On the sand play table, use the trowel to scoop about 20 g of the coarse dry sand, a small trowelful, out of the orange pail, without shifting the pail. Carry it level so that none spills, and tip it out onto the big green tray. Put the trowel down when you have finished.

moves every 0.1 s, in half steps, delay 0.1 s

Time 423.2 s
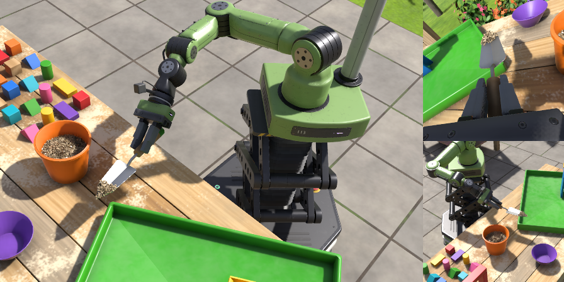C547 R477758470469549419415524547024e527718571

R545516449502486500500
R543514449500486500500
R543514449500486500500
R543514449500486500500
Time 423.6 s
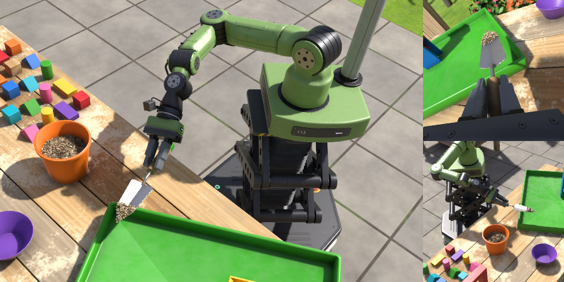C547 R488762457479550416410524537024e523721564

R540512452500486500500
R535510459500488500500e482492473
R528508468500492500500
R522504477500494500500
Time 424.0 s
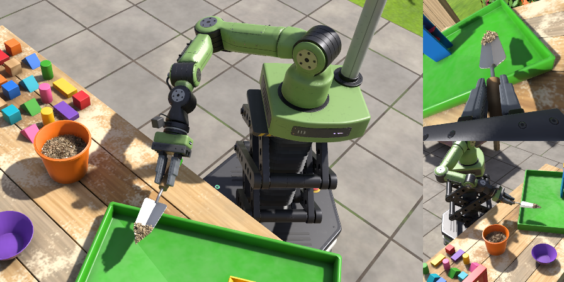C547 R495765448486550415407524529024e520721558

R514502485500496500500
R509500490500496500500
hold
hold
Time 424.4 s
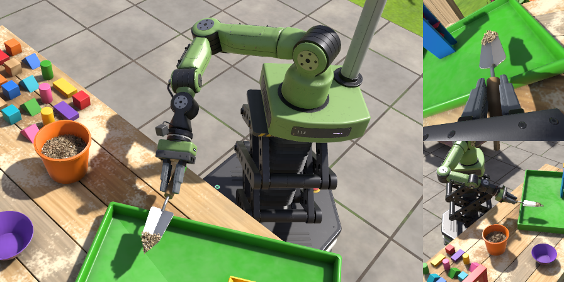C547 R497766445489550414406524526024e519722556

hold
hold
R502492500506500499500
R500488498511500497500
R499480494520500495500
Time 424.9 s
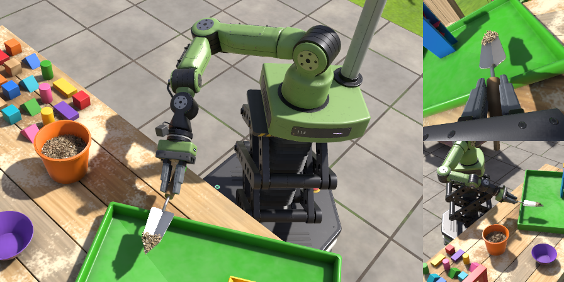C547 R497765445489554416407524527024e517718555

R498476491526500494500
R497470487531500493500
R496470485532500494500
R496472483532500494500
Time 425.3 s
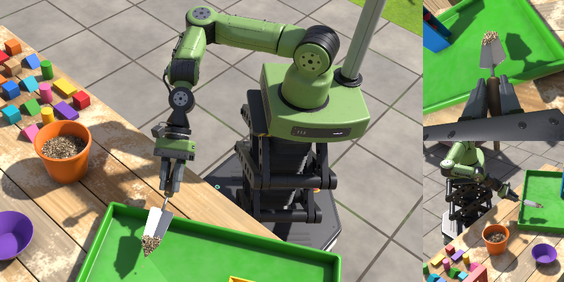C547 R496761443492569428408523532024e511699542

R495472480531500493500
R494472476531500491500
R494476474532500494500
R495478472532500494500
